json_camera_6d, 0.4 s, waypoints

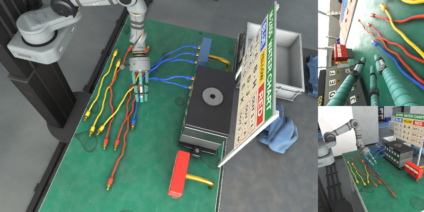R -85 -35 1149, 5 99 13, -91 -1 42, 33. Base. Camera 1081, 6 -48 -88
{"arm": {"position": [-0.085, -0.035, 1.149], "rotation": [-0.415, 0.135, -0.899, -0.908, -0.009, 0.418], "gripper": 0.033}, "base": [0.000, 0.000, 0.000]}

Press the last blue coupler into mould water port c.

{"arm": {"position": [-0.111, -0.013, 1.159], "rotation": [-0.506, 0.053, -0.861, -0.857, -0.141, 0.495], "gripper": 0.033}, "base": [0.000, 0.000, 0.000]}
